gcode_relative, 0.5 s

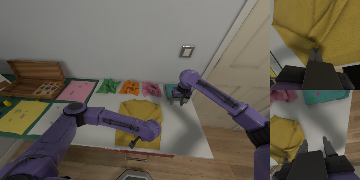R 547 -219 932, 0 0 -100, 1 -100 0, 53. L 379 21 835, 31 29 -91, -67 -61 -42, 4. Base. Head 6 46. Camera 131 8 1455, 69 7 -72, 10 -100 0

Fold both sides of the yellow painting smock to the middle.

T2 G91 G1 X0.0 Y0.0 Z0.0 A0.0 B0.0 C0.0 S19.1
